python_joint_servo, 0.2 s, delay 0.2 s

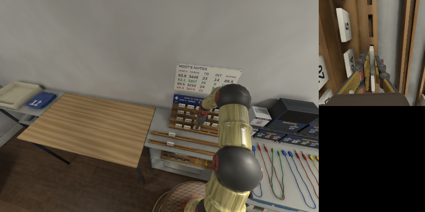R joints 18 31 35 80 0 33 89, 614 -187 81, 2 -1 -100, -96 29 -2, 9. Torso joints 281. Base. Camera 58 183 992, 67 -5 -74, -8 -100 0
arm.servo_j([0.311, 0.535, 0.608, 1.399, -0.005, 0.573, 1.561])
arm.gripper.move(0.009)
torso.move(0.281)
base.move(0.000, 0.000, 0.000)

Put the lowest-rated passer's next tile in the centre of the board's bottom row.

arm.servo_j([0.309, 0.561, 0.617, 1.387, -0.005, 0.551, 1.563])
arm.gripper.move(0.000)
